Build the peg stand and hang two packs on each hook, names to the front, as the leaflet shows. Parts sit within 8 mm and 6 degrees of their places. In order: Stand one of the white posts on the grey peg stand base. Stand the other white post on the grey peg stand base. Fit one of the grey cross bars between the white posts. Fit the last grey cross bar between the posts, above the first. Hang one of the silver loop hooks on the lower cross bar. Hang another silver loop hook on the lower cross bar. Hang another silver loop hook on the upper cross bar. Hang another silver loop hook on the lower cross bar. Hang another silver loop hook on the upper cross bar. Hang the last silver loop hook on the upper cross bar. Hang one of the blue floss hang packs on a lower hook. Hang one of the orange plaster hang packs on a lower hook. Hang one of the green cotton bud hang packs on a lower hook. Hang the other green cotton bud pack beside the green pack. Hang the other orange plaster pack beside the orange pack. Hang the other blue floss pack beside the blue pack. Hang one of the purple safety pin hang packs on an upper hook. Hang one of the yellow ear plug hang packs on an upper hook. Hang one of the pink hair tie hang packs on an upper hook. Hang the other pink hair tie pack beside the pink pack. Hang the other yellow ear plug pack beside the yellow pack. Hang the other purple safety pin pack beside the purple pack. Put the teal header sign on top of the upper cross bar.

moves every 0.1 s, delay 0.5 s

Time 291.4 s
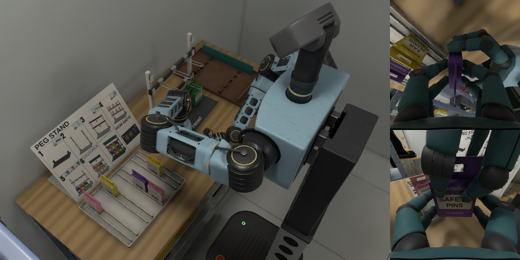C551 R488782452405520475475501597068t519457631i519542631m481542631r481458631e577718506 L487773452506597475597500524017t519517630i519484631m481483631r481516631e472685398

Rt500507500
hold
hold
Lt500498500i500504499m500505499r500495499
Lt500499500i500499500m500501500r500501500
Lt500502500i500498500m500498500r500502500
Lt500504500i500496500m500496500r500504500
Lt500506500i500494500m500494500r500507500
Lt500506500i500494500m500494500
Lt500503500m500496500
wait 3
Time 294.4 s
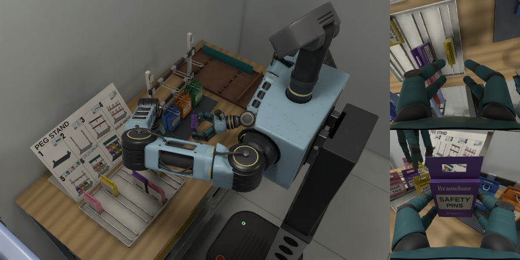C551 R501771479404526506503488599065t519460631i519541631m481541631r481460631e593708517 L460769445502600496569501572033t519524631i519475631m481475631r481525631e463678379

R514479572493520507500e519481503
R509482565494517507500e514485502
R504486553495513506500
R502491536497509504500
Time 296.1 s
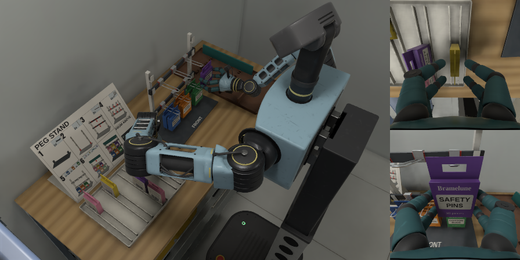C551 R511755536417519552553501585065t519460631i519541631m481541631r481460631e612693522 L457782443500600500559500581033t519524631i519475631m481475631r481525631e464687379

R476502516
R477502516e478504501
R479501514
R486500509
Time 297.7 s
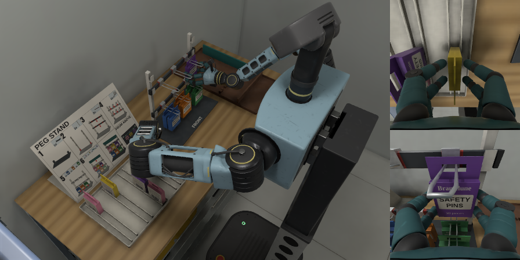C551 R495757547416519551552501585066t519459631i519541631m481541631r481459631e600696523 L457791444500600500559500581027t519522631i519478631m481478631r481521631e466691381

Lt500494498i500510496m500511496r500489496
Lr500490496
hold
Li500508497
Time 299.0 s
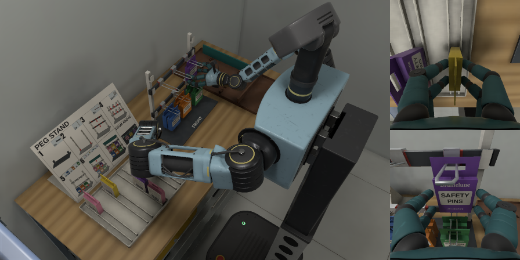C551 R501757542416519551552500585075t519454631i519546631m481546631r481454631e605696522 L457791444500600500559500581018t519517630i519484631m481483631r481517631e466691381

R491522418503480501500e477526488 L501455499
R488525420501475499500e475521489 L501441499
R484527422499472496500e474517490 L502429499
R481527424498469494500e472512491 L512434506499510500500
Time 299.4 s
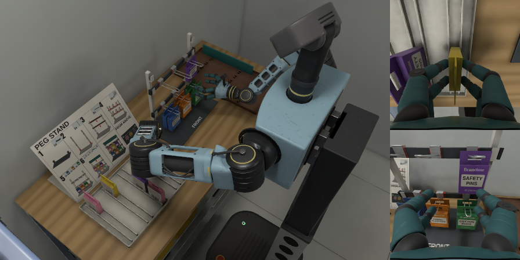C551 R508759524413514548548497588075t519454631i519546631m481546631r481454631e606699521 L457790444500600500559500581018t519517630i519484631m481483631r481517631e466691381

R479528426496468493500e469509491 L529456517499525500500
R481525434496470492500e469506492 L545484528498540500500
R484520446496475493500e472505492 L554509534498548500500
R490514463497483494500e480502495 L553520533499547500500
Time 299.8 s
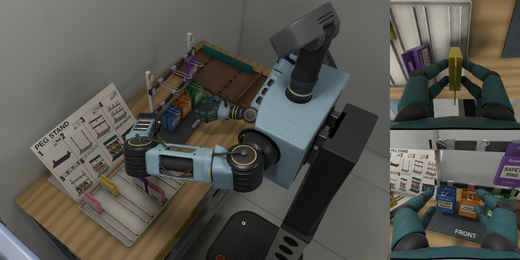C551 R505766497405510530530494595076t519454631i519546631m481546631r481454631e598708517 L457778444499600501559500581018t519517630i519484631m481483631r481517631e463683377

R494507480 L545522527500539499500
L532516518500527499500
R500500496500498499500 L518509509
L508503503501506500500
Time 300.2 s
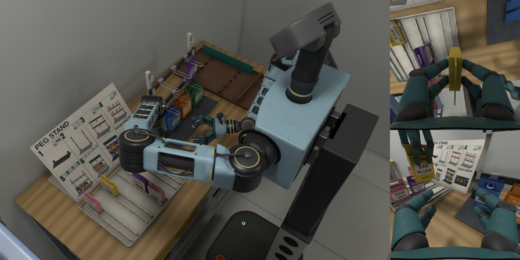C551 R498775472401516496496497600076t519454631i519546631m481546631r481454631e589712514 L464761448499600501575500566018t519517630i519484631m481483631r481517631e462675378

hold
hold
hold
R490498497t500498500i500502500m500502500r500498500
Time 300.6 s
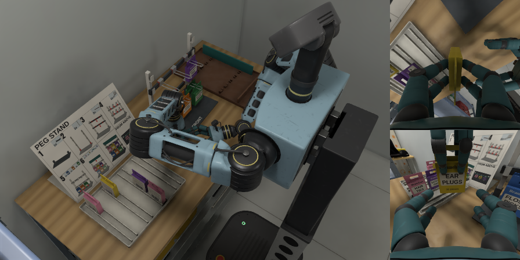C551 R496779462404521482481500598076t519454631i519546631m481546631r481454631e584713512 L479768458499600499597501525017t519517630i519484631m481483631r481517631e467679390

R480497495499501501500
R472497493
R470497492
R472498493
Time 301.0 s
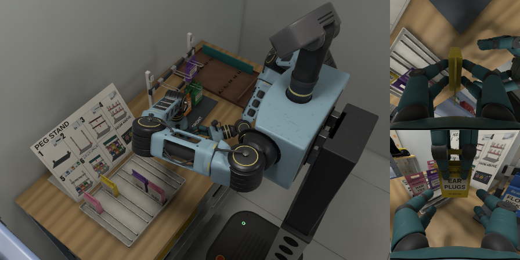C551 R496779462404521481480500598076t519454631i519546631m481546631r481454631e584713513 L481769459499600500598500519017t519517630i519484631m481483631r481517631e468680391

R476498494
R485499496
hold
hold
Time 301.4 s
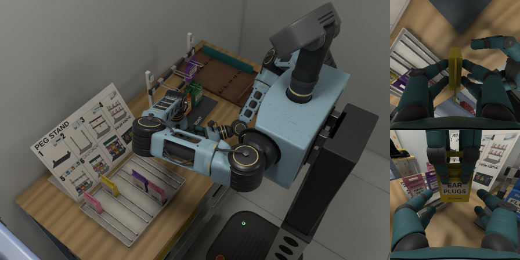C551 R491779461404520481481501598079t519452631i519547631m481547631r481453631e581714511 L481769459499600500598501520017t519517630i519484631m481483631r481517631e468680391

hold
hold
Rt500505500i500495500m500495500r500505500
hold
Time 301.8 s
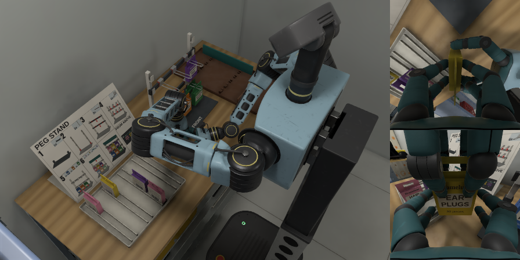C551 R482778459404520481481501598079t519452631i519547631m481548631r481452631e575715508 L481769459500600500598500520017t519517630i519484631m481483631r481517631e468680391

Rt500505500i500495500m500495500r500505500
Rt500505500i500495500m500495500r500505500
Rt500505500i500495500m500495500r500505500
R500499499t500501500i500495500m500495500r500505500
Rt500502500i500497500m500496500r500503500
Rt500506500i500491500m500491500r500508500
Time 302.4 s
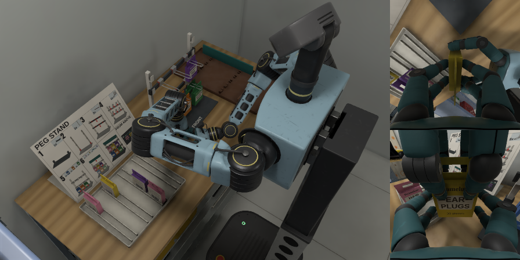C551 R482778459404520481481501598070t519457631i519543631m481543631r481456631e575715508 L481769459500600500598500520018t519517630i519484631m481483631r481517631e468680391

Rt500508500i500489500m500489500r500511500
hold
hold
Rm500489499r500510499
hold
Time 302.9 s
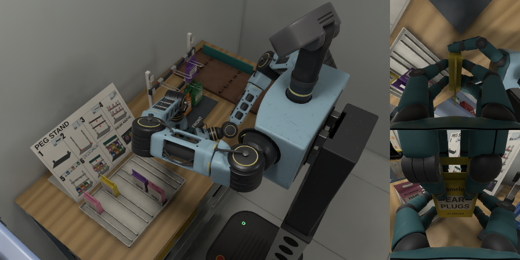C551 R481778459404520482481501598066t519459631i519541631m481541631r481459631e575715508 L481769459499600500598500520018t519517630i519483631m481483631r481517631e468680391

hold
Lt500498499i500504499m500505498r500495499
Lt500501500i500501500m500501500r500499500
Lt500502500i500498500m500498500r500502500
Lt500504500i500496500m500496500r500504500
Lt500506500i500494500m500493500r500507500
Li500494500
Li500496500
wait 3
L501492499
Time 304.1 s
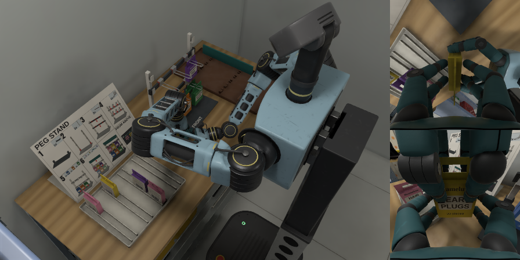C551 R481778459404520482481501598065t519460631i519541631m481541631r481460631e575715508 L481769459500600500598500520028t519523631i519479631m481478631r481522631e468680391

L501480499
L500463497500499500500
L498448494500498500500
R505498505500501500500 L493450481500492500500
R512494515500504499500e509493510 L483465460500483500500
R522489529499510499500e520488517 L475488443499474500500e485485446
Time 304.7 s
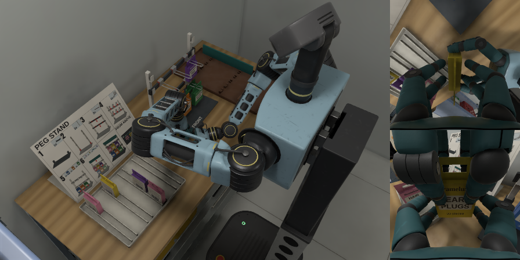C551 R481778459404520481481501598065t519460631i519541631m481541631r481460631e575715508 L481768459500600500598500520033t519524631i519476631m481475631r481525631e468680391

R530481542498517498500e531485521 L471508434499469499500
R536476552497523498500e539484521 L471523433499468499500
R538473559498528499500e542484518 L472533435499468499500
R536472563499531500500e538486513 L475541439499471500500
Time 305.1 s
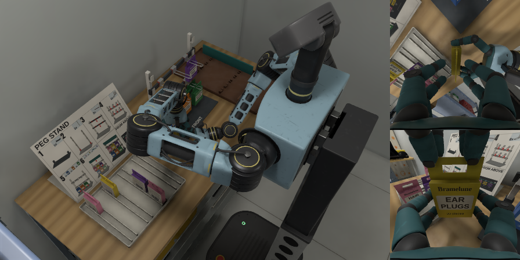C551 R482778460404520482482501598065t519460631i519541631m481541631r481460631e577715509 L480753456499600501597501524033t519525631i519476631m481475631r481525631e464671383

R531472566501533501500e532487510 L477546444500474500500
R524471568502532501500e524487508 L481546453500479500500
R515470568504530501500 L485539464500484500500
R506471562504525501500 L490528476499490500500
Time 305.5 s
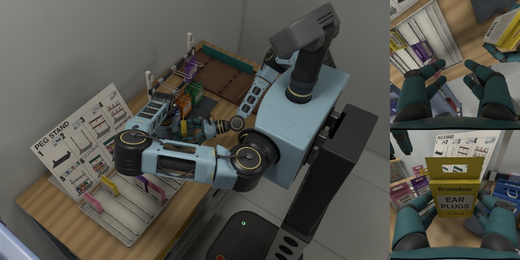C551 R492772474403523500501503600065t519460631i519541631m481541631r481460631e588709516 L470755435499600501584500555033t519525631i519476631m481475631r481525631e461670363

R500475551504518501500
R498482535503511501500 L499506495500498501500
R499490519502506501500
R500495507
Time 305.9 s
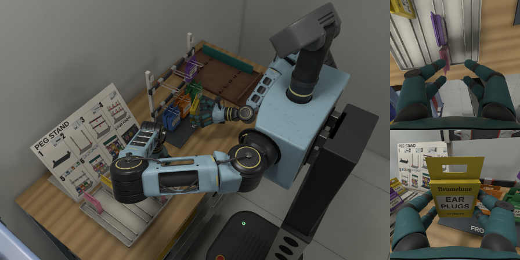C551 R501763497409523534535503593065t519460631i519541631m481541631r481460631e598704519 L462770418500600501564499577033t519525631i519476631m481475631r481525631e461676351

L501499499
hold
hold
hold
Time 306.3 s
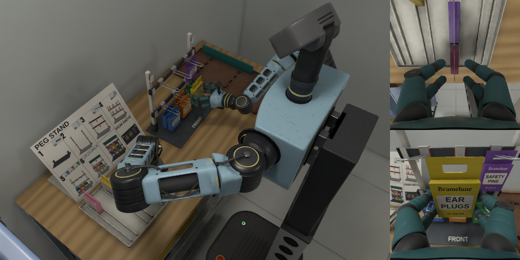C551 R502756513417521552553500585065t519460631i519541631m481541631r481460631e600701521 L460776413500600500559500581033t519525631i519476631m481475631r481525631e462678350

hold
L501499500
hold
hold
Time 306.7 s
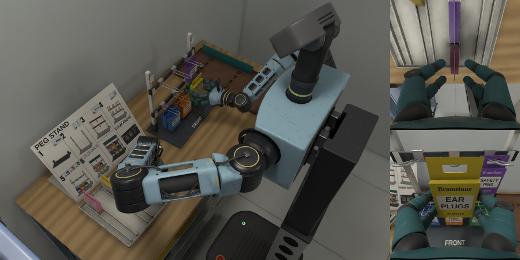C551 R501755514418520553554500584065t519460631i519541631m481541631r481460631e600701521 L460776413499600500559500581033t519525631i519476631m481475631r481525631e462678350

R495499504 L502510499
R489500507499499499500 L502520498499499499500
R484500510 L502528497
R483501510 L501530498
R482502511500500500500e486500500 L501529499
R481503512e484501499 L502527499
R477503515e481500499 L502518499
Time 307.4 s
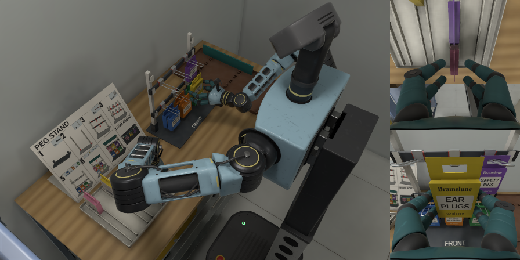C551 R500755515418520553554500584065t519460631i519541631m481541631r481460631e599702521 L461778413500600500559500581033t519525631i519476631m481475631r481525631e462679351

R474502516
R473501517
R475501515
R484501510 L501500499
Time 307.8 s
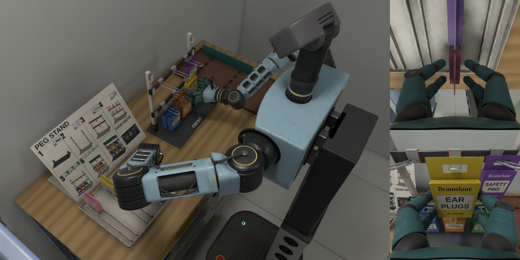C551 R494756519417521553554500584065t519460631i519541631m481541631r481460631e595702521 L461788413501600499558500581033t519525631i519476631m481475631r481525631e462684354

R492500505
hold
hold
hold
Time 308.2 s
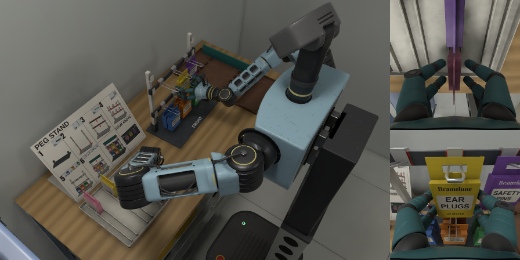C551 R486757524417520553554500584065t519460631i519541631m481541631r481460631e590702520 L461790413500600499558500581033t519525631i519476631m481475631r481525631e462685355

hold
Rt500503500i500495500m500495500r500505500 Lt500496501i500505500m500506500r500495500
Rt500501500i500501500m500501500r500501500
Rt500498500i500502500m500502500r500498500 Lt500496500m500506500r500495500
Rt500496500i500504500m500504500r500496500 Lt500494500i500505500m500506500r500495500
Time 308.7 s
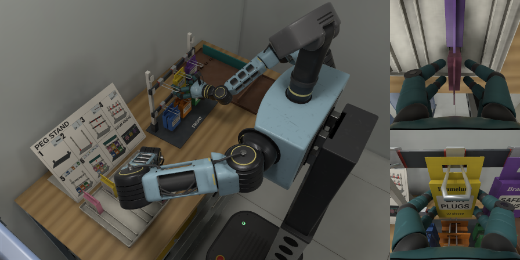C551 R482757526417521552554500584065t519460631i519541631m481541631r481460631e587703519 L461791413500600499558500581033t519525631i519476631m481475631r481525631e462685355

Rt500495500i500504500m500503500r500495500 Lt500494500i500505500m500506500r500495500
Ri500503500m500503500 Lt500495500i500505500m500506500r500495500
Ri500501500 Lt500499499i500502499m500503499r500497499
Lt500496498i500507497m500508496r500493497
Lt500493497i500511496m500512495r500489496
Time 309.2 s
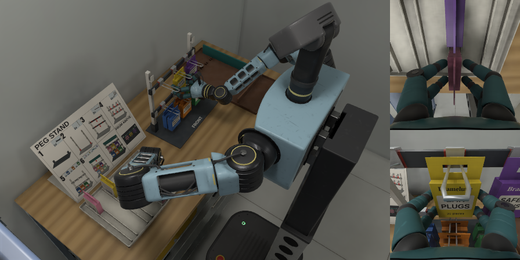C551 R482757526417521553554500584067t519459631i519543631m481543631r481459631e587703519 L461791413500600499558500581025t519521631i519480631m481480631r481520631e462685355

Li500510497m500511496
hold
Lt500494498
R507500496
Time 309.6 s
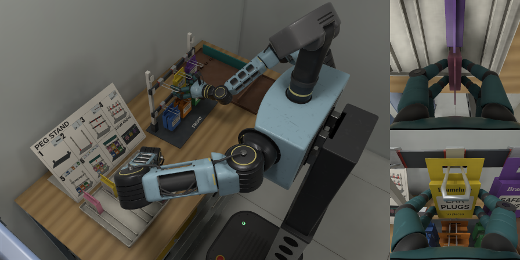C551 R482757526417521553554500584075t519454631i519546631m481546631r481455631e587703519 L461790413500600499558500581019t519517632i519482632m481483632r481518632e462685355

R517500490
R528500479500499500500
R536501467501496500500e520499502
R537504454502492501500e519501501
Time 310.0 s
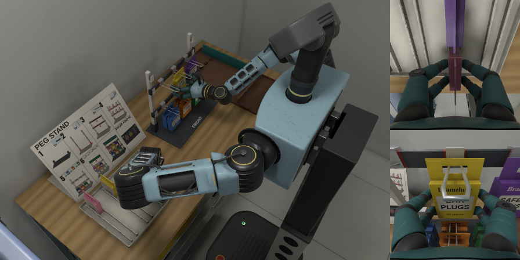C551 R482757526417521553554500584075t519454631i519546631m481546631r481454631e587703519 L461791413500600499558500581017t519517631i519483631m481484631r481517631e462685355

R534509442503486501500e516504499
R528516433503480501500e510509496 L500494500
R520522429503474501500e504511494 L500485500
R513528428502470501500e496513493 L500473500
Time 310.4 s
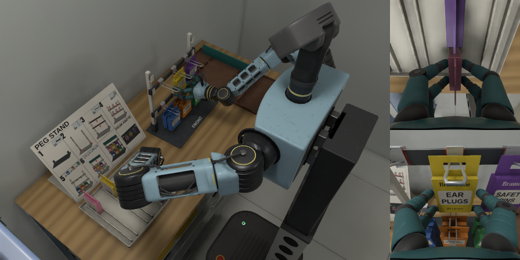C551 R488757522417521552553500585075t519454631i519546631m481546631r481454631e592702520 L461791413500600499558500581017t519517631i519483631m481484631r481517631e462685355

R505532428501468501500e488514492 L501461500
R499534429499468500500e480515491 L501449499
R493535430498468498500e473516488 L501437500
R490531437498472497500e471514488 L504434508500504500500
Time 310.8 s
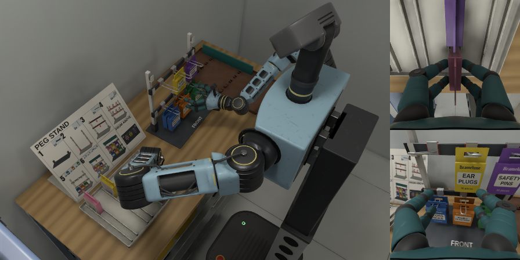C551 R498760506411520542542498591075t519454631i519546631m481546631r481454631e596704520 L461790413500600499558500581017t519517631i519483631m481484631r481517631e462685355

R489524449498478497500e473511488 L511440522500510500500
R492516465498485498500 L519458540500518500500
R495508481 L526479556499525499500
L529499565499530499500
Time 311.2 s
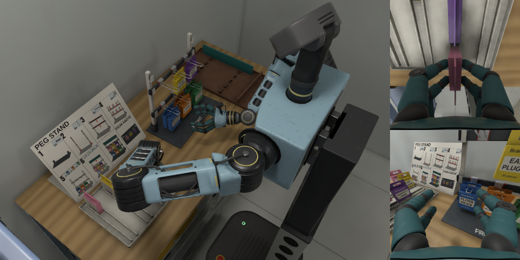C551 R500771480402518506506497600075t519454631i519546631m481546631r481454631e591710516 L461777413500600500558500581017t519517631i519483631m481484631r481517631e462677349

L532513568499533499500e502510574
L532521567500533500500e509515573
L531525564501532500500e515518570
L528522557502527500500e518520560
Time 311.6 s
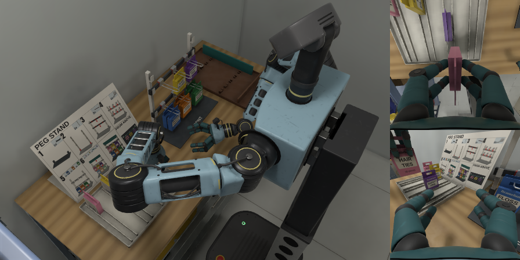C551 R496778464403520484484499599075t519454631i519546631m481546631r481454631e585713513 L463760419499600501566500575017t519517631i519483631m481484631r481517631e462671350

L523517547502522500500
L516511532502514500500
L508506517501508501500
hold
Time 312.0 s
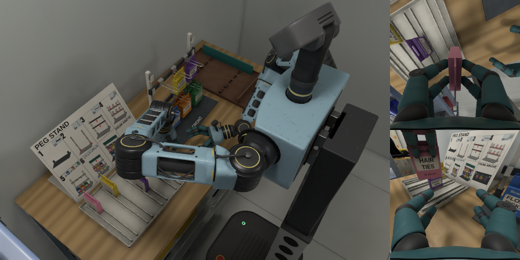C551 R496779462404520481481500598075t519454631i519546631m481546631r481454631e584713512 L474763443501600498590500544017t519517631i519483631m481484631r481517631e463675379

hold
L500500499501500500500
hold
R499500499t500498500i500502500m500502500r500498500 L501499499
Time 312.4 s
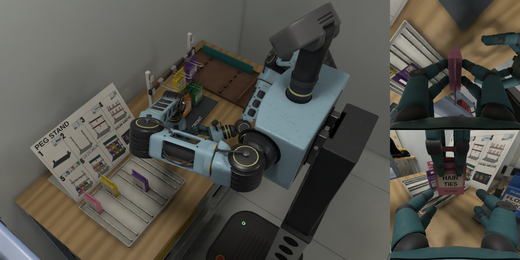C551 R496779462404520481480500598075t519454631i519546631m481546631r481454631e584713513 L480768458501600499597500523017t519517631i519483631m481484631r481517631e467679390

R491499498500499499500
R481497496r500498500
R473497494500498499500
R471497493
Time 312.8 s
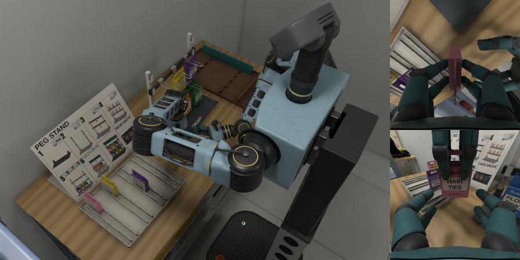C551 R496779462404520481480500598075t519454631i519546631m481546631r481454631e584713513 L481769459500600499598500520017t519517631i519483631m481484631r481517631e468680392

R473498493
R477498494
R484499496
hold
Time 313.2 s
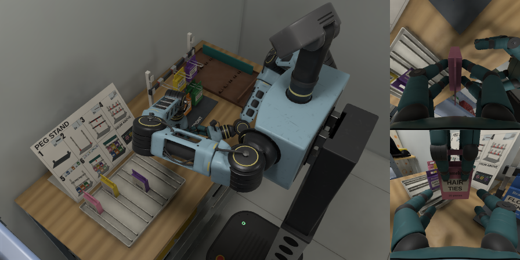C551 R493779462404521480480500598078t519453631i519547631m481548631r481453631e583713512 L481769459500600500598500520017t519517631i519483631m481484631r481517631e468680392

hold
hold
hold
Rt500504500i500496500m500495500r500505500
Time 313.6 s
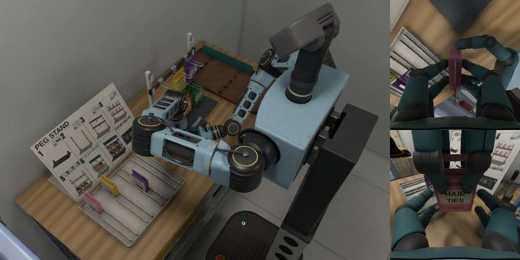C551 R484778460405521479478500598079t519452631i519547631m481548631r481452631e577714510 L481769459500600500598500520017t519517631i519483631m481484631r481517631e468680392

hold
Rt500505500m500495500
Rt500505500i500496500m500495500r500505500
Rt500505500i500496500m500495500r500505500
Rt500505500i500496500m500495500r500505500
Rt500501500i500499500m500498500r500501500
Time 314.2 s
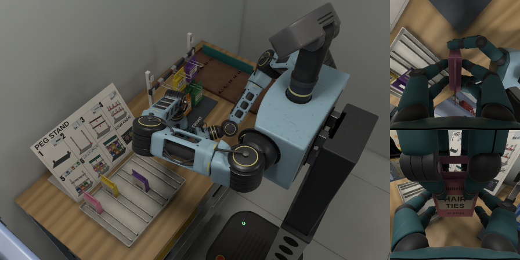C551 R482778459405521479478500598078t519453631i519547631m481547631r481453631e576715509 L481769459500600500598500520017t519517631i519483631m481484631r481517631e468680392

Rt500504500i500494500m500492500r500507500
Rt500507499i500489499m500488499r500511499
hold
hold
Rt500506500m500489500
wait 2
Lt500497499i500505498m500505498r500495498
Lt500501500i500501500m500499500r500499500
Lt500502500i500498500m500498500r500502500
Lt500504500i500496500m500496500r500504500
Lt500506500i500493500m500492500r500507500
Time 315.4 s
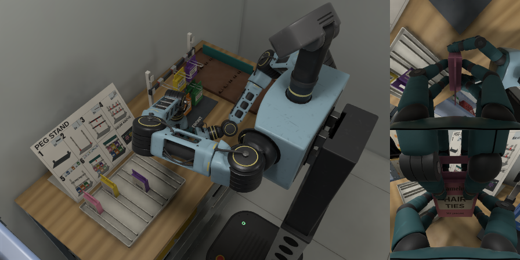C551 R482779459405522479479500598065t519460631i519541631m481541631r481460631e576715509 L481769459500600500598500520020t519518631i519482631m481482631r481518631e468680392

Lt500506500m500494500
Lt500503500r500504500
Lt500501500r500501500
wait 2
L500492499
L500479499
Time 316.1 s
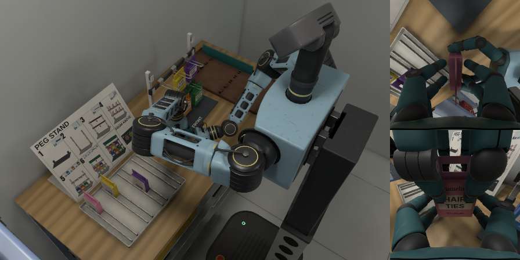C551 R482779459405521479479500598065t519460631i519541631m481541631r481460631e576715509 L481769459500600500598500520032t519524631i519476631m481476631r481525631e468680392

L497463497
R501499499 L493448493501498501500
R504496503500503500500e501497502 L480449484502495502500
R509491510501508500500e508496506 L462462471503490504500
R516482521501517499500e517495510 L447480459505486506500
R522474532502526498500e525495512 L438494453506484507500
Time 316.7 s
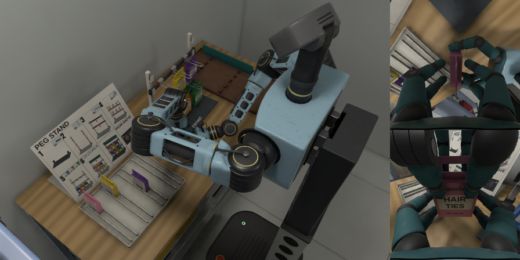C551 R482779459405521479478500598065t519460631i519541631m481541631r481460631e576715509 L481765459500600500598500520033t519524631i519475631m481476631r481525631e467679391

R524468542501533498500e526495511 L436501451507483507500
R523465549501539499500e522499506 L437507451507482507500
R517465553501540500500e513501502 L437511451508482507500
R507465553501537501500e504501500 L437515451508482507500
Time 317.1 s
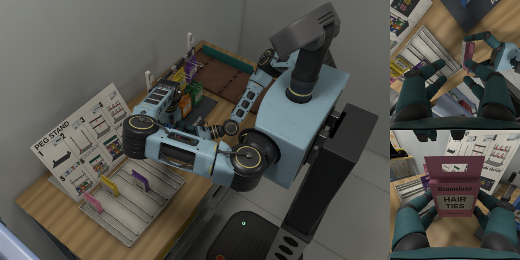C551 R483777461404521484483500599065t519460631i519541631m481541631r481460631e576714509 L473750454497600503596502527033t519524631i519475631m481476631r481525631e464670383

R498468547500530502500e496500499 L437518452509482507500
R491474537500522502500 L438521453509482507500
R491482525500514502500 L439524453510483506500
R494489513 L440526454510484506500
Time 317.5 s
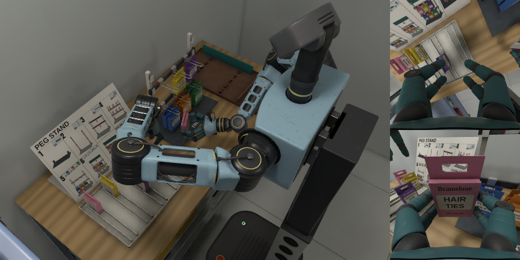C551 R491765478406524525526499597065t519460631i519541631m481541631r481460631e586712513 L449751436487599510588506548033t519524631i519475631m481476631r481525631e461669359

L442530455510485506500
L443532456509485505500
L450532461508487505500
L460528469507490504500
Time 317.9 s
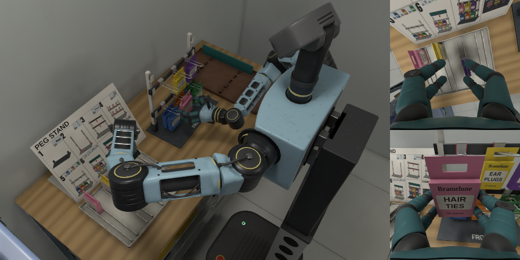C551 R490757491416523549550500587065t519460631i519541631m481541631r481460631e586712514 L430757423479596516577506563033t519524631i519475631m481476631r481525631e462671348

L474520479505494503500e499511505
L486510489
hold
hold
